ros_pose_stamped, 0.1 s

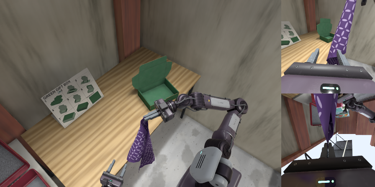R 417 -90 1310, 42 90 -9, -91 42 0, 2. L 441 102 1042, 33 -93 -17, -94 -34 0, 60. Base. Camera 144 302 2073, 39 -50 -77, -77 -63 1
right_pose: {position: {x: 0.4167, y: -0.0898, z: 1.3103}, orientation: {x: -0.397, y: 0.622, z: 0.362, w: 0.570}}
right_gripper: {position: 0.0019}
left_pose: {position: {x: 0.4407, y: 0.1020, z: 1.0420}, orientation: {x: 0.627, y: -0.439, z: 0.525, w: 0.372}}
left_gripper: {position: 0.0597}
base: {forward: 0.0000, left: 0.0000, turn_left: 0.000}

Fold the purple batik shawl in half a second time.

right_pose: {position: {x: 0.4168, y: -0.0898, z: 1.3104}, orientation: {x: -0.397, y: 0.622, z: 0.361, w: 0.570}}
right_gripper: {position: 0.0005}
left_pose: {position: {x: 0.4404, y: 0.1023, z: 1.0422}, orientation: {x: 0.627, y: -0.439, z: 0.525, w: 0.372}}
base: {forward: -0.0002, left: 0.0000, turn_left: 0.000}
